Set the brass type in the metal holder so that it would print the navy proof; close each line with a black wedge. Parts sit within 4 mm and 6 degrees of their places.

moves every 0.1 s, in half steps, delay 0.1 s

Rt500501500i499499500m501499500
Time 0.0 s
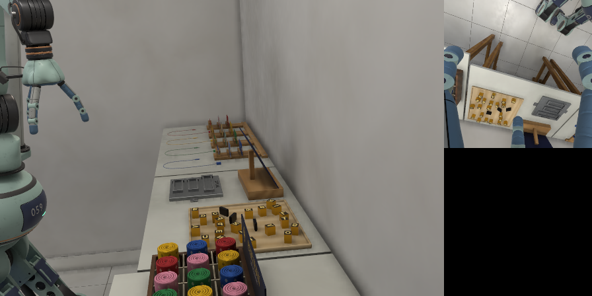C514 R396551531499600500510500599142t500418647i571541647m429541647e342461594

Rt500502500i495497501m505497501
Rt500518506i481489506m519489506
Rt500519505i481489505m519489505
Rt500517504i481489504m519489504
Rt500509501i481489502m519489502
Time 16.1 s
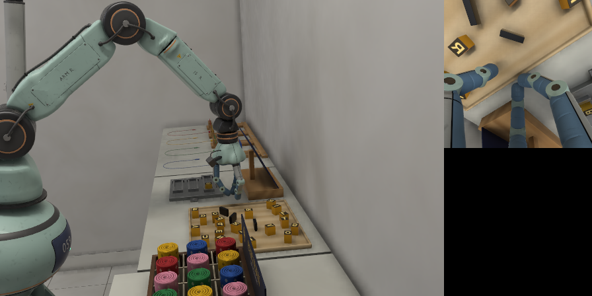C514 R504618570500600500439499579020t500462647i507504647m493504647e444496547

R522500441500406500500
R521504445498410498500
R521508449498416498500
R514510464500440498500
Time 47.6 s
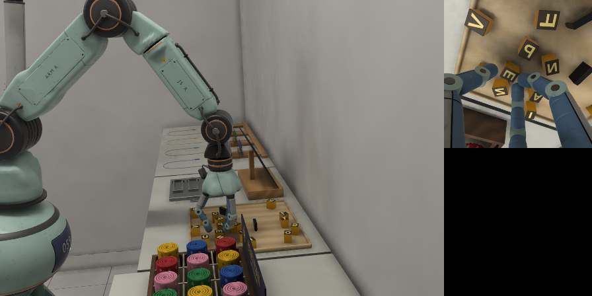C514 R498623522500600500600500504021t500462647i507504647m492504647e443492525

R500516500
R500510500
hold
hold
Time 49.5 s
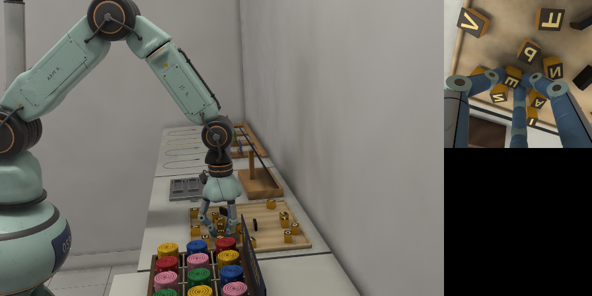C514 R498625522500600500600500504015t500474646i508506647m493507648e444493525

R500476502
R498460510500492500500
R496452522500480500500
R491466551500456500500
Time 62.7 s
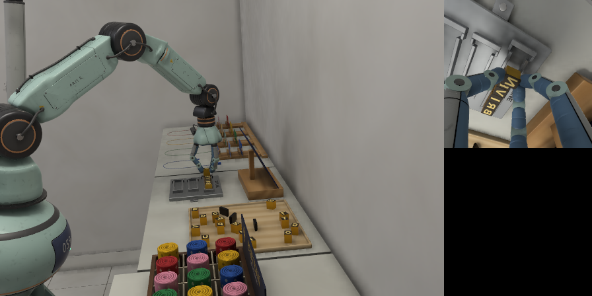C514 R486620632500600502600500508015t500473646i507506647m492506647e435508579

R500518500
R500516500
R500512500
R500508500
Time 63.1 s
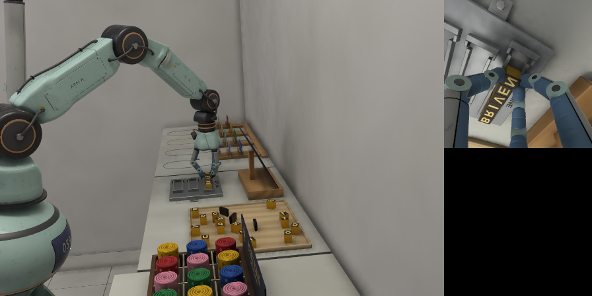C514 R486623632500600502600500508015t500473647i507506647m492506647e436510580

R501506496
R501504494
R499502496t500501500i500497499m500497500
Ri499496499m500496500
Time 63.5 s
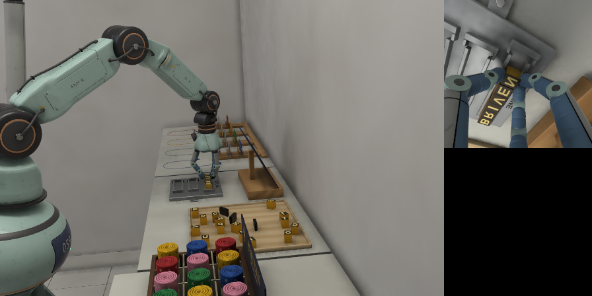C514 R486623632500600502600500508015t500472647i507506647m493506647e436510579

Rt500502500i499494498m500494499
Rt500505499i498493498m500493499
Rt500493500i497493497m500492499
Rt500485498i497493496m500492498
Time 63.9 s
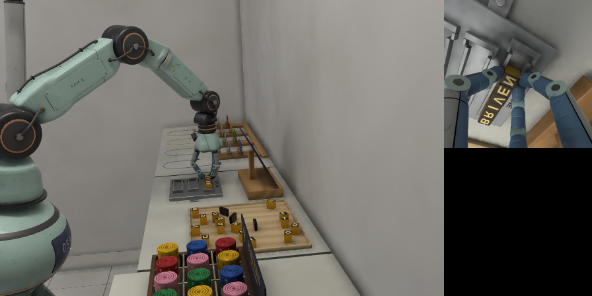C514 R486623632500600502600500508016t500469648i507504647m493504647e436510579

Rt500485498i496493496
Rt500490499i496495497
Rt500501501i497498499m501497498
Rt500505501i497500500m501499498
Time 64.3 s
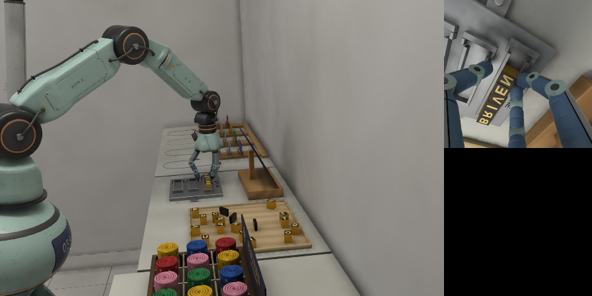C514 R486623632500600502600500508023t500455646i507502646m493502646e436510579

Rt500506501i497503501m502501499
Ri498504501m502502499
Ri499503501m503501500
Ri500501500m501500500
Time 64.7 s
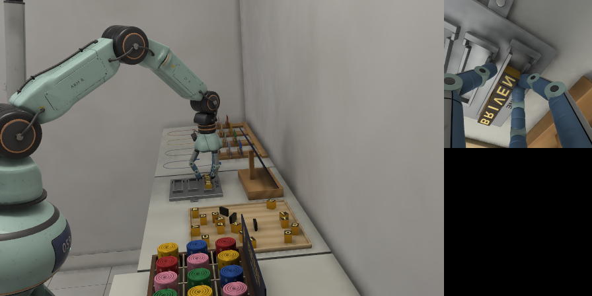C514 R486623632500600502600500508021t500461647i506505647m493506646e436510580

Rt500501499i501499499
hold
Rm500498500
R500502500m500497500
R504502501i499498500m500495500
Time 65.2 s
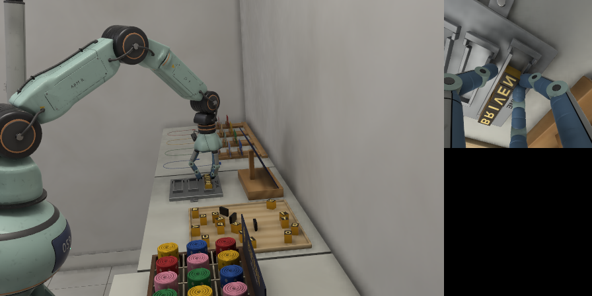C514 R486623631500600502600500508021t500462646i508505647m493505647e436510579

R506500501m500494500
R504490499i499499500
R503480494
R506474475500506500500m501499499
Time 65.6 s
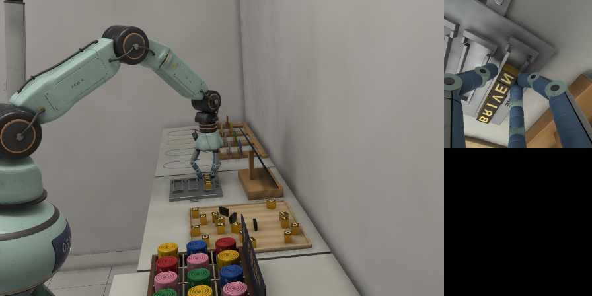C514 R487621631500600502600500508020t500462646i507504647m492501647e436509579

R511476449500512500500m502502498
R518484416500520500500m501504499
R523494388498526500500m500503500
R525500378498528500500
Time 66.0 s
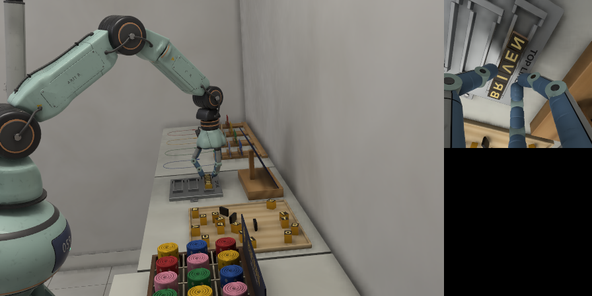C514 R490618614500600502600500494020t500462646i507504647m493503646e437501569

R525500374498528500500
R525500376498528500500
R525500374498530500500
R525500374498530502500
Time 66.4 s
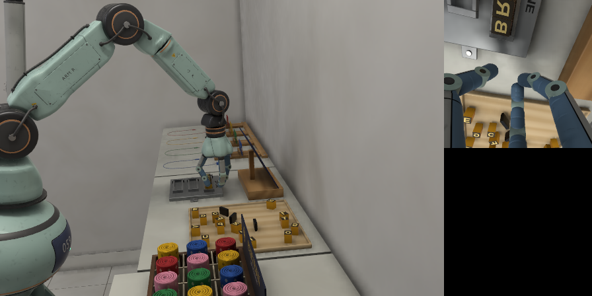C514 R496618587501600501596500472020t500462646i507504647m493504646e440495556

R525500374498528502500
R525502376498528500500
R527500375498528500500
R525500374498528500500
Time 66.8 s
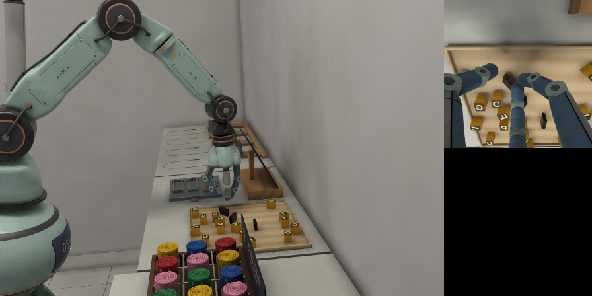C514 R502618557500600501587500450020t500462646i507504647m493504646e442493543

R525500376498528500500
R524502382498528502500
R522506392500526502500
R515508425500516500500
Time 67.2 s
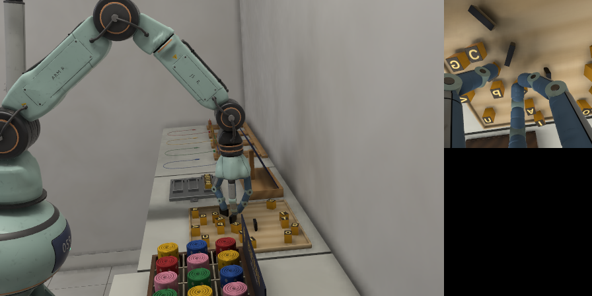C514 R506619535500600501577501436020t500462646i507504647m493504646e445494531

R509508459498508500500
R505506485498504500500
R501502496
hold
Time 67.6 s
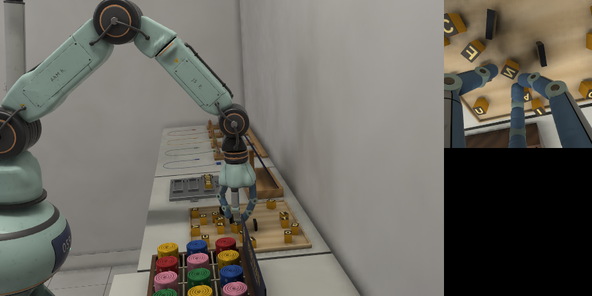C514 R507620529500600500574500433020t500462646i507504647m493504646e446495529

hold
R500508502
R500516500
R500522500
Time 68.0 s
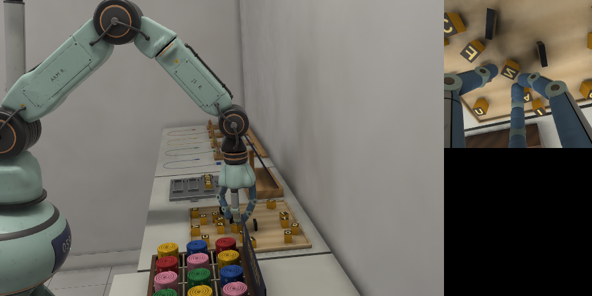C514 R507621529500600500574500433020t500462646i507504647m493504646e447496529

R502520500
R500516500
R500510500
R500504500
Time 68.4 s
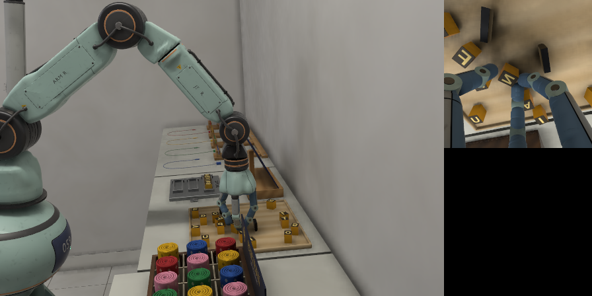C514 R507625529500600500574500433020t500462646i507504647m493504646e448498529

hold
hold
Rt500511500
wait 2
Rt500509499
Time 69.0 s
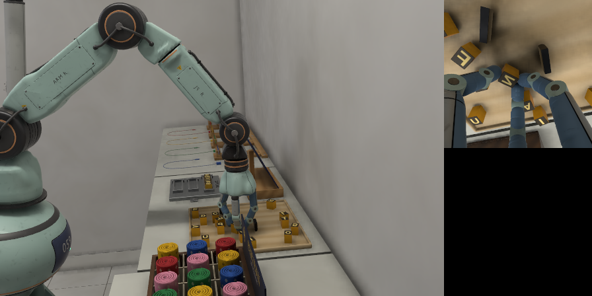C514 R507625529500600500574500433016t500470647i507505647m493505647e448498529

Rt500512498i499498498m501499500
Rt500515497m501498500
Rt500516496i498495497m501496500
Rt500515495i497492497m502493499
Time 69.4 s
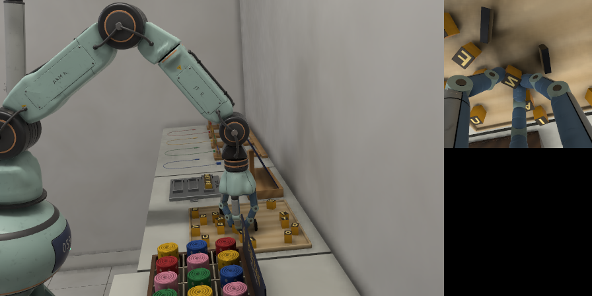C514 R507625529500600500574500433015t500474648i508508647m493507648e448498529

Rt500513493i497488496m502490497
hold
hold
hold
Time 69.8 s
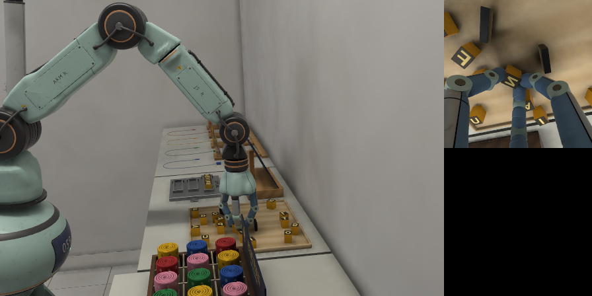C514 R507625529500600500574500433015t500473647i508506647m493506647e448498529

R500490500
R500476502500498500500
R496460510500496500500
R494454525500494500500
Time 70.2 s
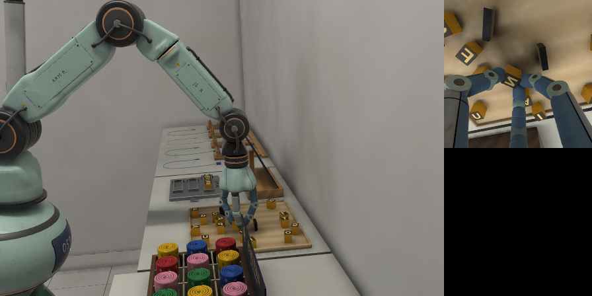C514 R507620530500600500575500434015t500473647i508506647m493506647e446495529

R488464559500488500500
R481484588500482500500
R477496610500476500500
R476500618500474500500
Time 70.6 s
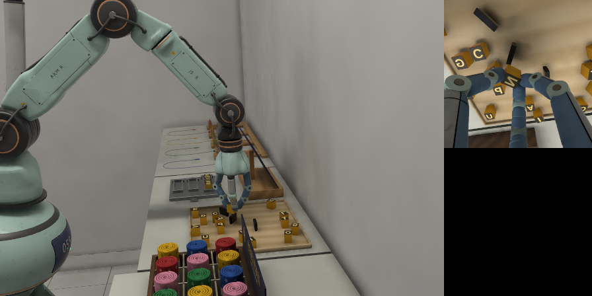C514 R504616547500600500583500444015t500473647i508506647m493506647e442491537

R475500624500474500500
R475500624502474500500
R475498624502472500500
R474500621502472500500
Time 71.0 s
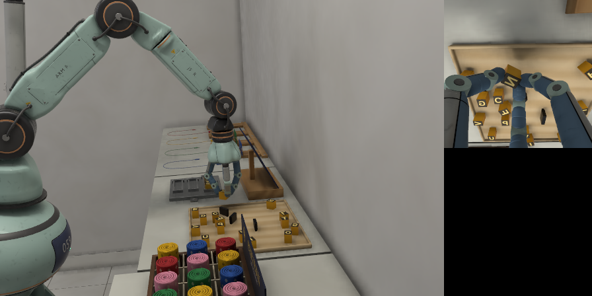C514 R498615574500600500592500462015t500473647i508506647m493506647e440492550

R474500621502474500500
R476500620502474500500
R475500624500474500500
R475500624500474500500
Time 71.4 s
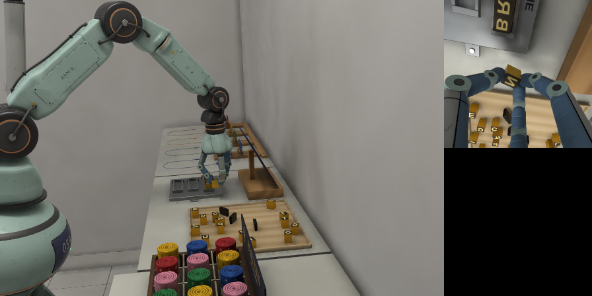C514 R493616600500600500598500481015t500473647i508506647m493506647e438496563

R474498621502474500500
R476498618502474500500
R477500614502474500500
R479502602502478500500
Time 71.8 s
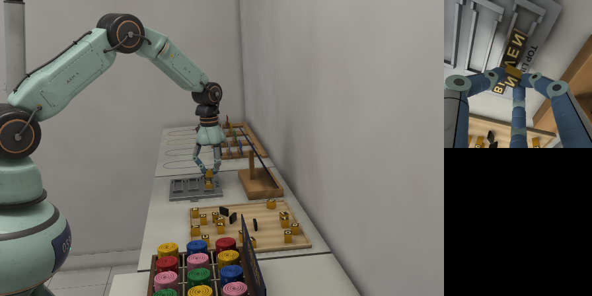C514 R487616626500600500600500500015t500473647i508506647m493506647e435504576

R484502570502484500500
R491502539502490500500
R498502514
R499500504
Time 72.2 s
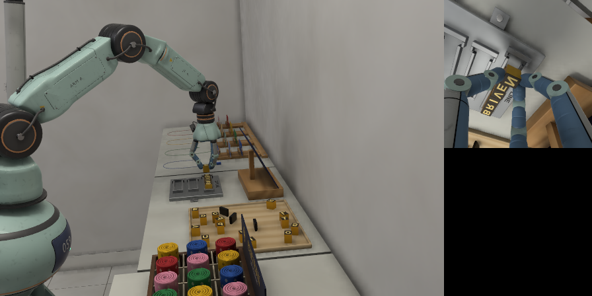C514 R485616637500600500600500509015t500473647i508506647m493506647e434509581

hold
hold
R502508500498502500500
R502518500
R500524500
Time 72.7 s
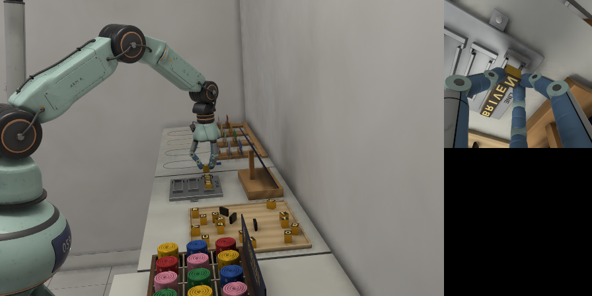C514 R485617637500600500600500508015t500473647i508506647m493506647e435510582

R500522498
R500518498
R500516500
R500512500
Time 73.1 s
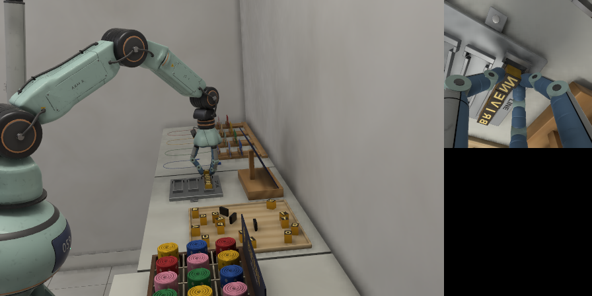C514 R485622637500600500600500508015t500473647i508506647m493506647e435512583

R500510500
R501506496
Rt500501500i499498500m499498499
R501502496498500500500i498497499m499497499
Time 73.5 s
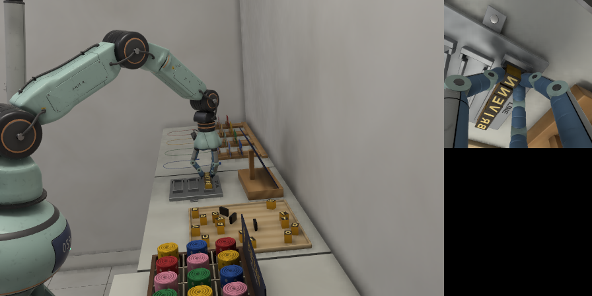C514 R485623636500600500600500508014t500473647i508505647m494505647e436513583

Rt500503500i496496499m498495499
Rt500506499i496495499m498494499
Rt500509498i495494498m498493499
Rt500512496i495493497m500493498
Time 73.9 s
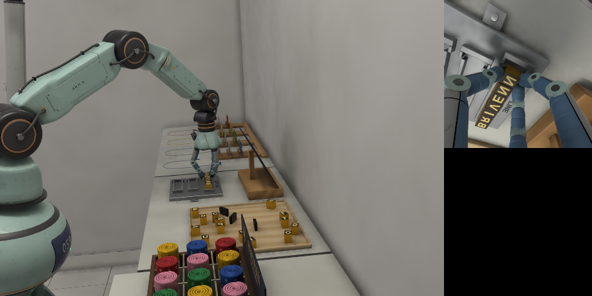C514 R485623636500600499600500508015t500471648i507505647m492504647e436513583

hold
Rt500488500i501499499m502500500
Rt500483499i502499498m503500499
Rt500483499i503499498m504499499
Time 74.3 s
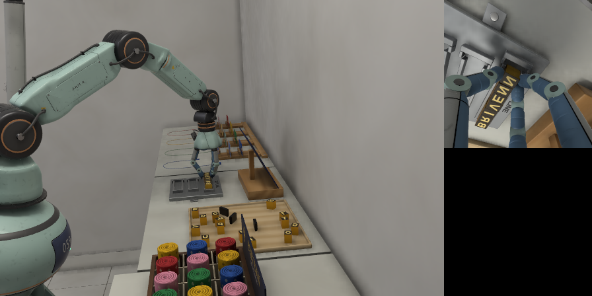C514 R486623636500600499600500508018t500467648i507504647m492505647e436513583

Ri502498498m504499499
Rt500496500i500498498m503498499
R498502502t500503501i498497500m501497500
Rt500505501i496497501m499496500
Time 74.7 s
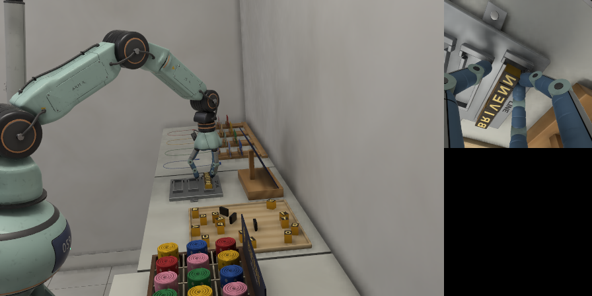C514 R485623636500600499600500508026t500454647i509504645m495505646e436513583

Rt500506501i492496500m497496500
Rt500508500i491497499m496496499
Rt500509500m496496498
Rt500508500m498497498
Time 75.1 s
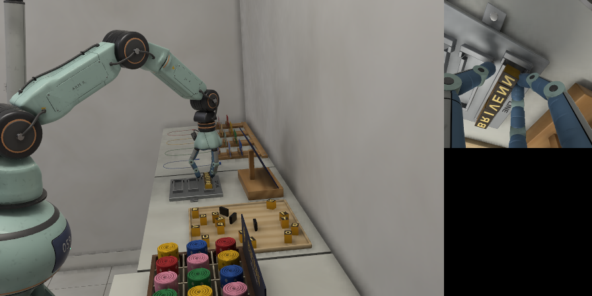C514 R485623636500600499600500508020t500461648i505503647m492504647e436513583

Rt500501500i497499497m501497498
Rt500496500i503501498m504498498
Rt500494500i509503500m507498499
Ri509502500m509498499
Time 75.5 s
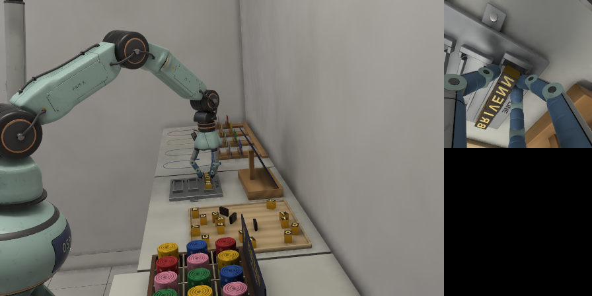C514 R485624636500600499600500508020t500463648i506504646m492504646e436513583

Rt500496500i503500501m509497499
Rt500495500i498499501m507497500
Rt500487499m502497500
Rt500483499i494499500m498497500
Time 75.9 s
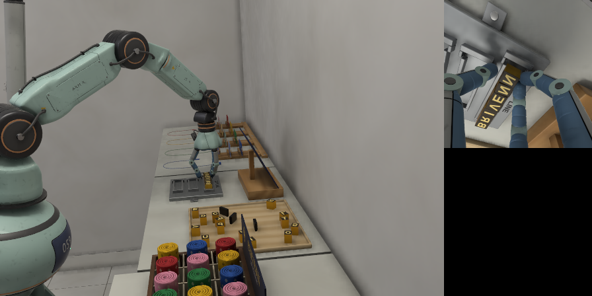C514 R485623636500600499600500508022t500460647i511505647m497504647e436513583

Rt500495500i496499499m494498499
Rt500505500i495499498m494500499
Rt500509501i494498497m491501500
Rt500506500i494498496m492501499
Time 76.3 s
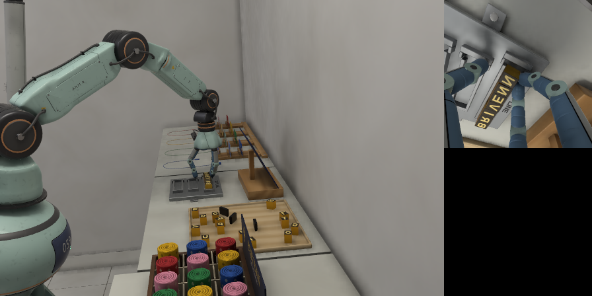C514 R485623636500600499600500508027t500453647i507505647m493504647e436513583

Ri494497497m494499499
Rt500504500i497497498m499497499
Rt500505500i501497500m505495500
Rt500505500i505497502m508496500
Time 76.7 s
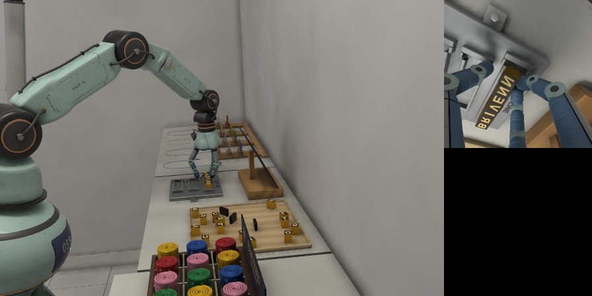C514 R485623636500600499600500508025t500457647i503504645m488505646e436513583

Ri508498504m509497500
Rt500499500i509499504m509498500
Rt500497500i508500503m510497498
Ri506501502m508497497
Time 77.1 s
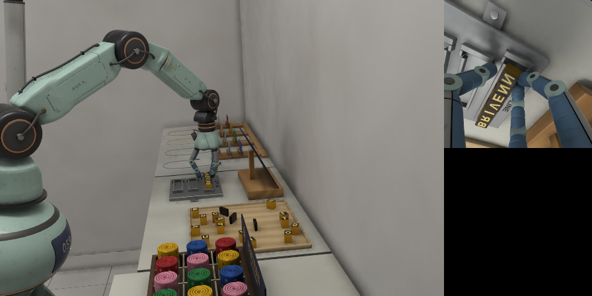C514 R486623636500600499600500508022t500460647i509503648m495504648e436513583

R500504502t500498500i503502500m504497496
R504504503i501503499m499499498
R506498501i498503498m497500499
R504486499i494504498m497501500
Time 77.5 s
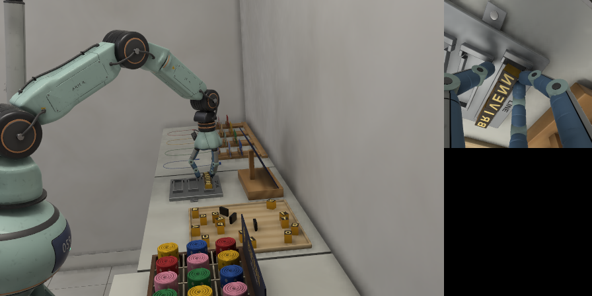C514 R486623636500600499600500508023t500458647i510504647m496503646e436513583

R503476484i495501499
R498474461t500501500i497499500m499500500
R497480431500502500500i499497500
R497490398
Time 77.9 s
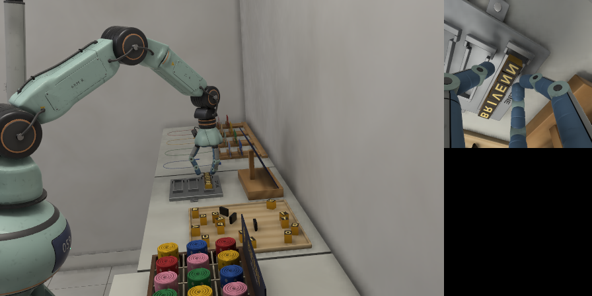C514 R486619630500600499600500508024t500458647i507506647m493504647e435506577

R496498378500502500500i500498500
R496500369
R494500369500502500500
R494500369
